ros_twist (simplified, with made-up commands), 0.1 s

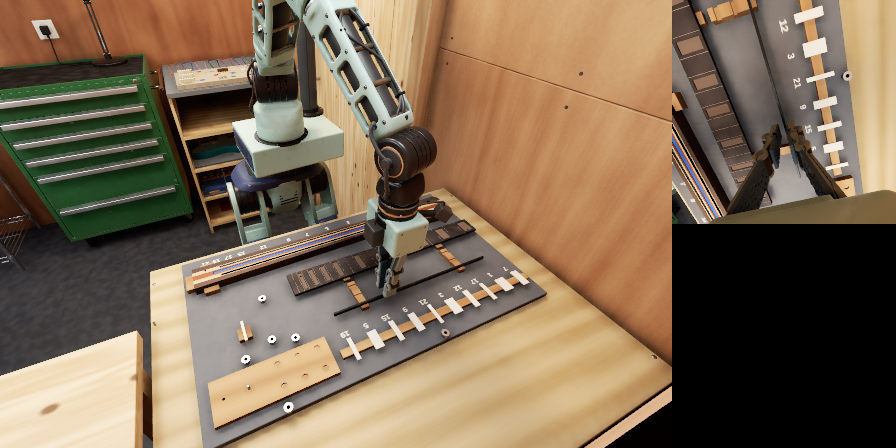R 547 19 58, 0 0 -100, 100 -6 0, 13. Base. Camera 879 -261 561, -69 35 -64, 46 89 -1

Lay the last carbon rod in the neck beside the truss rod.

twist: {linear: {x: 0.003, y: -0.002, z: -0.003}, angular: {x: 0.00, y: 0.00, z: 0.00}}
gripper: {position: 0.013}
cmd_vel: {linear: {x: 0.000, y: 0.000}, angular: {z: 0.00}}
